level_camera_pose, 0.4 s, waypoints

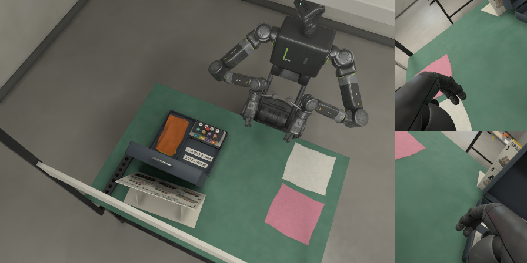R 281 1581 858, 4 100 -4, -42 -2 -91, 52, tips 15 14 124, 24 80 125, 7 80 125, -10 40 66, -22 39 60. L 481 1582 767, -7 100 1, 42 2 91, 51, tips 15 -14 125, 24 -80 125, 6 -80 126, -10 -40 66, -22 -39 60. Base. Camera 2564, -1 90 45, 100 1 0
R570895464504600496458498409052t500500500i500500500m500500500r500500500l500500500 L620895442493600501542502591051t500500500i500500500m500500500r500500500l500500500 B500500500

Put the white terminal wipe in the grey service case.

Rl501500499 Ll501500500 B503602501
